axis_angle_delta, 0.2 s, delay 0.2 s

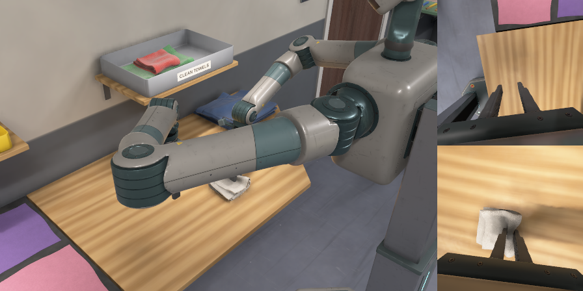R 510 40 30, 1 13 -99, 0 -99 -13, 19. L 459 397 213, 0 0 -100, 100 0 0, 43. Base. Camera -295 1004 1015, 56 -61 -56, -73 -68 0

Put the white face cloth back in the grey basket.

right position: -0.1 1.5 4.2; rotation: 0.99 0.14 -0.02 1.9; gripper: 1.4
left position: 0.0 0.0 0.0
base: 0.0 0.0 0.0
